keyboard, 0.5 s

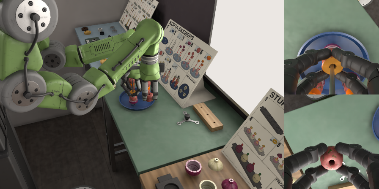R 21 600 806, 0 100 0, -8 0 100, 11, tips 18 -13 145, 18 13 145, -18 13 145, -18 -13 145. L -47 712 982, 0 100 -1, -91 1 42, 0, tips 20 7 144, 18 -8 144, -18 -11 145, -18 12 146. Base. Camera 795, 0 59 80, 100 1 0

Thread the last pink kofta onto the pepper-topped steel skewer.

R> x11 L> f1 z44 thumb 0 23 4 index 0 -23 5 middle 0 -25 5 ring 0 25 5
